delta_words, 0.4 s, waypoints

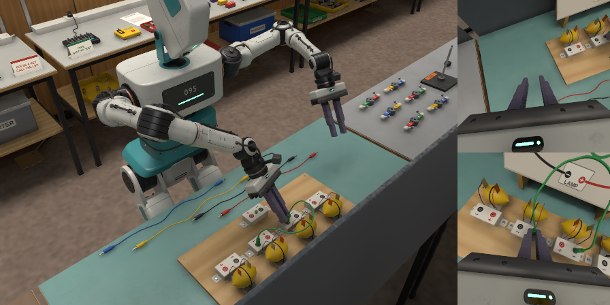R 153 977 889, 48 81 -32, -55 -1 -84, 11. L 374 882 1206, 27 83 -50, -88 0 -47, 30. Base. Camera 1035, -1 63 78, 100 2 0

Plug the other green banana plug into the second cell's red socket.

R up 3 tipaway 0 open 11 L right 0 tipaway 0 B500500500
